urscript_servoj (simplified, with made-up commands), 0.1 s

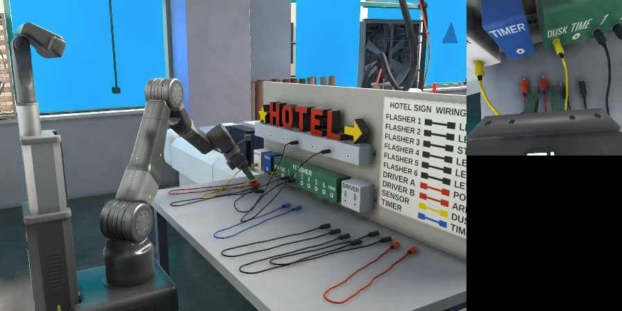R joints -40 41 79 -40 44 77, 643 291 903, 56 -12 -82, -20 -98 0, 21. Torso joints 337. Base. Camera -210 -1261 1383, 44 87 -21, 89 -45 -2
servoj([-0.6947, 0.7190, 1.3753, -0.7018, 0.7681, 1.3440])
rq_move(206)
set_torso([0.337])
set_base([0.000, 0.000, 0.0000])

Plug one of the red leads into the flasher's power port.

servoj([-0.6784, 0.7522, 1.3673, -0.7151, 0.7348, 1.3437])
